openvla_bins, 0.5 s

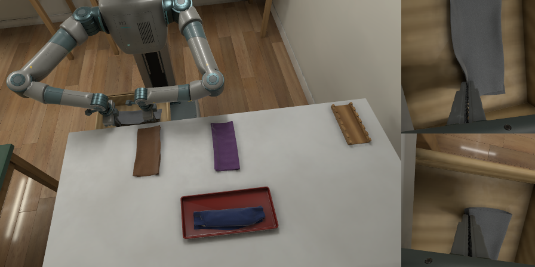R -464 -52 1417, 3 37 93, -10 -92 37, 2. L -266 -77 1419, 3 37 93, -10 -92 37, 3. Base. Camera 1934, -6 -51 -86

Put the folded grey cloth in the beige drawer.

128 131 126 127 129 128 25 128 131 126 127 128 128 36 128 128 128
